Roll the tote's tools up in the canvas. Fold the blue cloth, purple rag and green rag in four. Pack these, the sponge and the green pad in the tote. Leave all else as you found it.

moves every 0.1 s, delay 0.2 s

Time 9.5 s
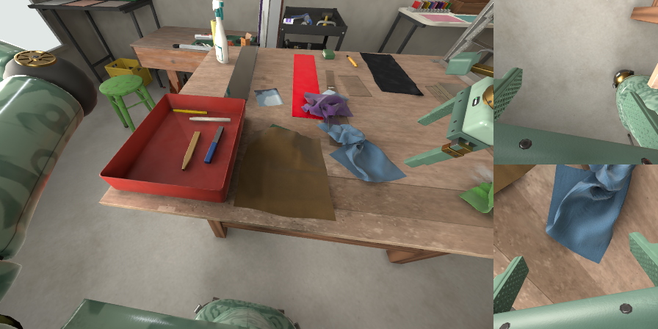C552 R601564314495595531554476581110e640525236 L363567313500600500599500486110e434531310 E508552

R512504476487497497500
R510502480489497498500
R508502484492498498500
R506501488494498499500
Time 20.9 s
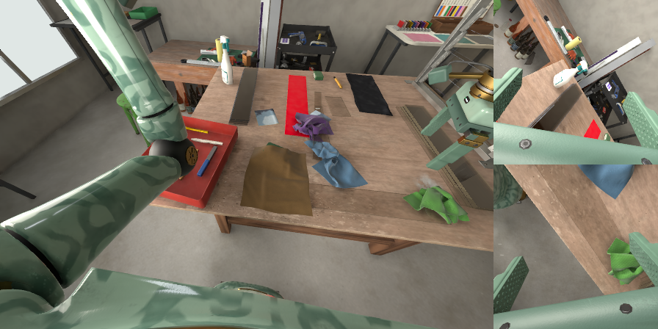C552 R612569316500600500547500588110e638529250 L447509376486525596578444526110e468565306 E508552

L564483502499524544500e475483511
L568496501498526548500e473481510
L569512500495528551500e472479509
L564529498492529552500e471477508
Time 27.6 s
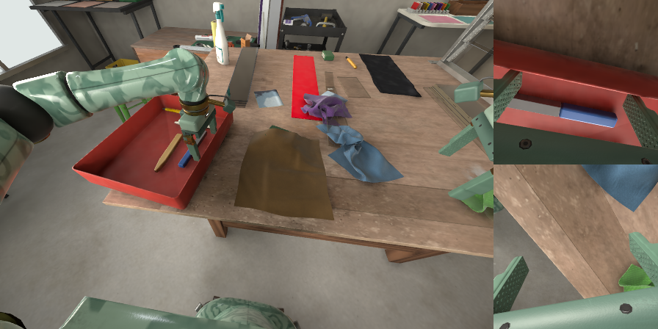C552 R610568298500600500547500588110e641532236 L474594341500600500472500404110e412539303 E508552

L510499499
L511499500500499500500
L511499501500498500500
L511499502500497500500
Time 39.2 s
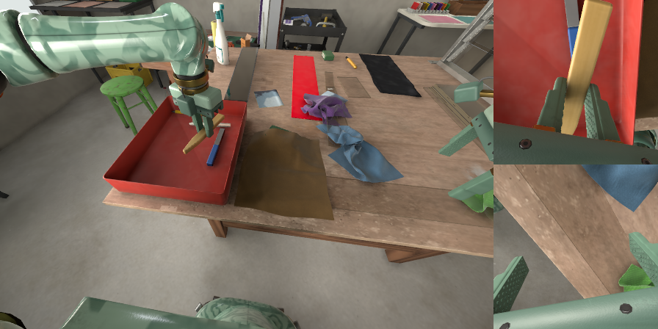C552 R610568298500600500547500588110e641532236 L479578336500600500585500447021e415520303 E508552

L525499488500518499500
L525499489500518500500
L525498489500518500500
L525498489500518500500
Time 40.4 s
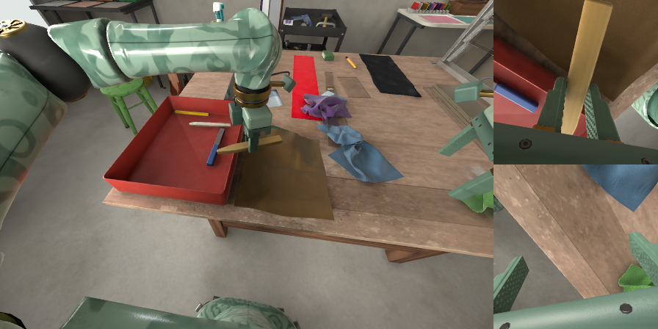C552 R610568298500600500547500588110e641532236 L509577323500600500524500403021e437523309 E508552

L537513488500517500500
L538519489500517499500
L535524491500516499500
L526532493501510499500
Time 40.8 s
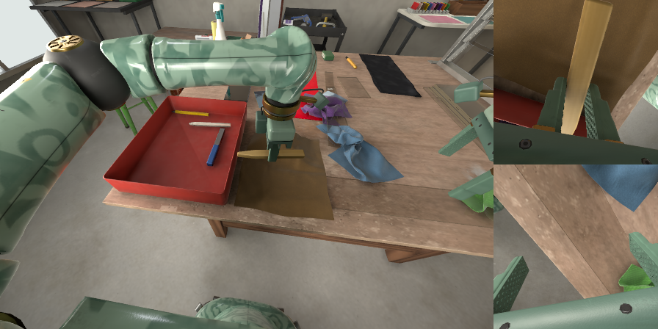C552 R610568298500600500547500588110e641532236 L523582319500600500499500400021e450527310 E508552

L516537495501504499500
L507534498
L502525500
L500513500500500500500
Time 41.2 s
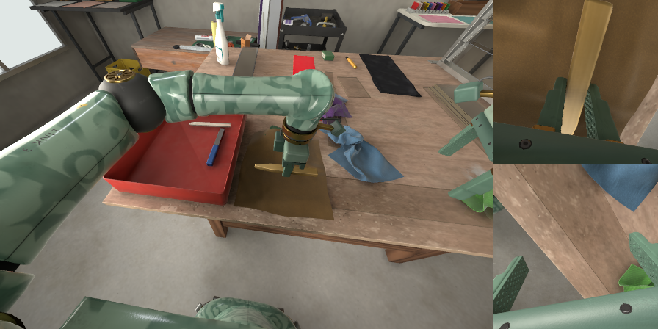C552 R610568298500600500547500588110e641532236 L533595317500600500486500401021e461537309 E508552

hold
hold
hold
hold
L500500500
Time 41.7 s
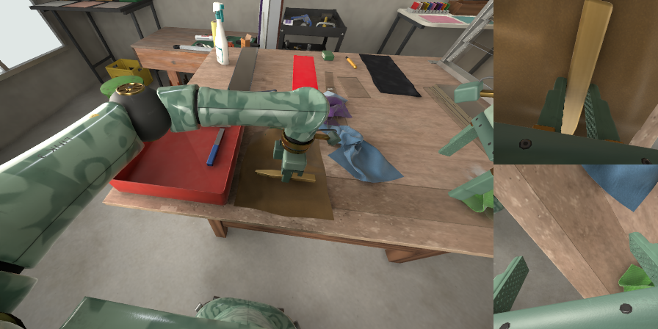C552 R610568298500600500547500588110e641532236 L533600317500600500486500401021e461542309 E508552

L500501500
L500502499
L499503499
L499503499
L499503500
L500503500
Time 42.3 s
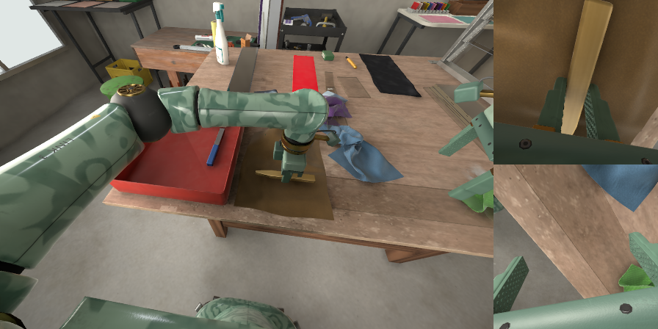C552 R610568298500600500547500588110e641532236 L533601317500600500486500401021e461542309 E508552

L500503500
L500502499
L500502499
L500502500
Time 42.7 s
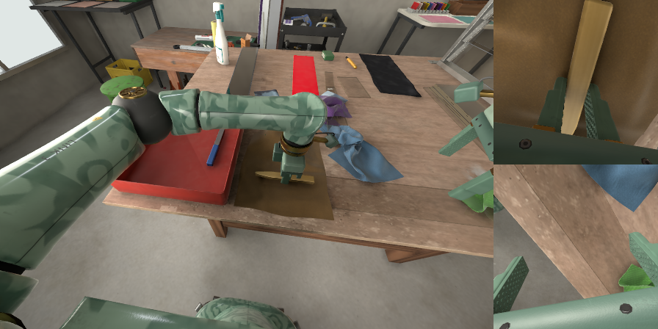C552 R610568298500600500547500588110e641532236 L533603317500600500486500401021e461543309 E508552

L500503500
L500503500
L500503499
L500499499
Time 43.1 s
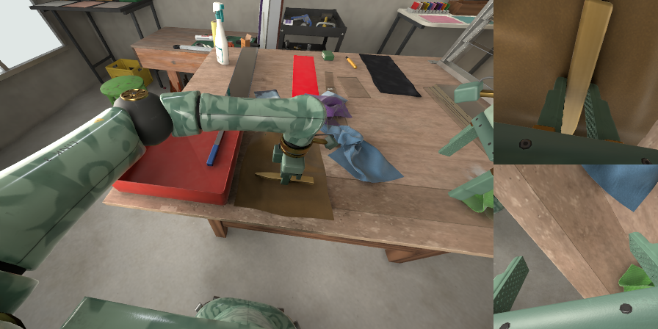C552 R610568298500600500547500588110e641532236 L533604317500600500486500401021e462544309 E508552

hold
hold
hold
hold
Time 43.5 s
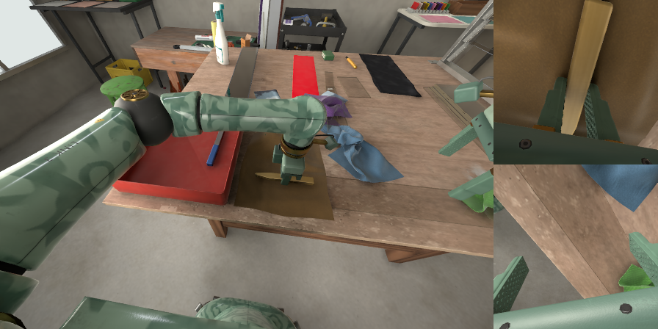C552 R610568298500600500547500588110e641532236 L533604317500600500486500401021e462544309 E508552

hold
L499500500500500500511
hold
hold
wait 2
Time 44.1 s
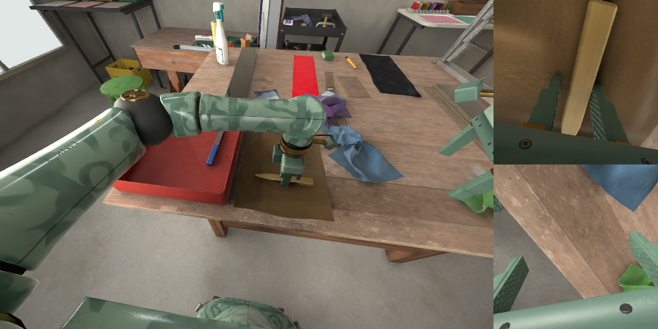C552 R610568298500600500547500588110e641532236 L533604317500600500486500401032e461544309 E508552

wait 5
L499491499
L499480499
L498467500
L495461501500499500503
L490464505500496500500
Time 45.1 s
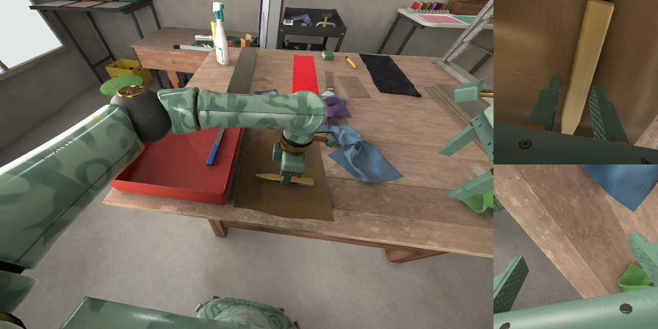C552 R610568298500600500547500588110e641532236 L533599317500600500486500401032e461539309 E508552

L485472508500491501500
L481481511500486501500
L479487512500483500504
L477490514500482500500
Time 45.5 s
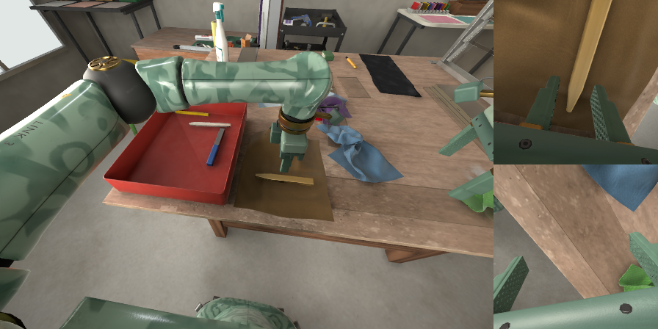C552 R610568298500600500547500588110e641532236 L529587319500600500492500400035e457531310 E508552

L475492515500482500500
L475492515500482500500
L475493515500482500503
L475492515500482500500
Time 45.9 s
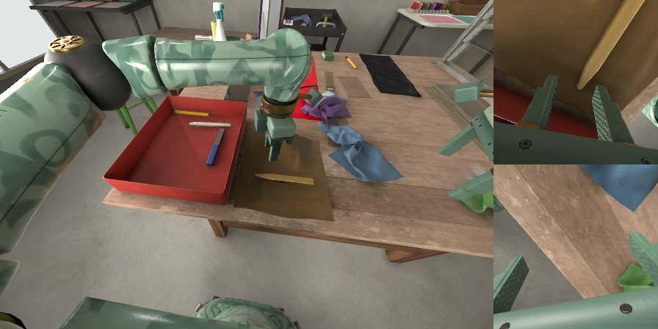C552 R610568298500600500547500588110e641532236 L520582325500600501517501401039e449526310 E508552

L474493514499482500500
L474494514500482500500
L475496514500482500503
L477497513500482500500
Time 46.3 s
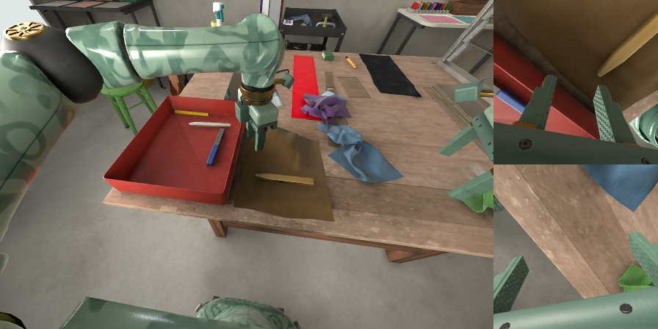C552 R610568298500600500547500588110e641532236 L508579332500600500545500411042e438522309 E508552

L479499512500482500500
L480500511500482501500
L481502510500482501500
L482502510500482500500
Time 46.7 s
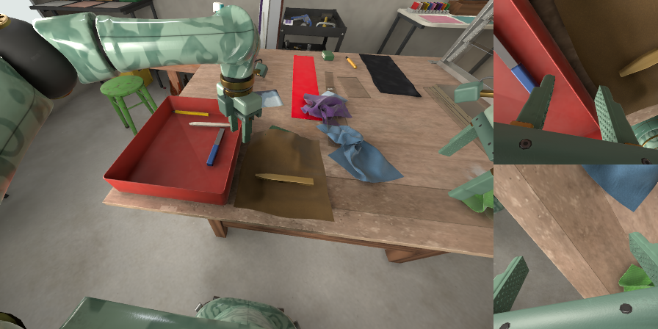C552 R610568298500600500547500588110e641532236 L500578336501600500564500423045e433521308 E508552

L483503509500482500500
L482504509500482500500
L483505509500482500500
L483505509500482500500
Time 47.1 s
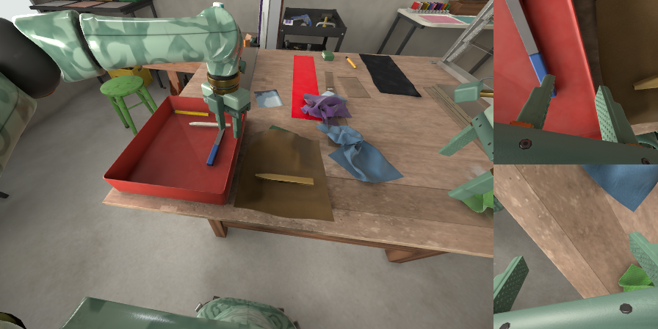C552 R610568298500600500547500588110e641532236 L492579341500600500582500443045e428520307 E508552

L484505508500482500500
L485506507500482500500
L487508507500483500500
L488515507500487500500
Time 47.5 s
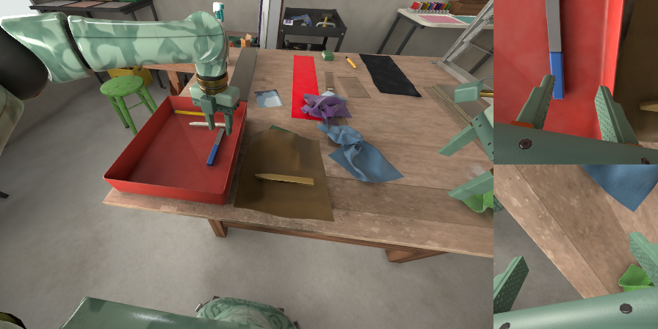C552 R610568298500600500547500588110e641532236 L484582345500600500595500469045e423520306 E508552

L488523506501492500500
L492526504
L497522501500499500500
L500513500
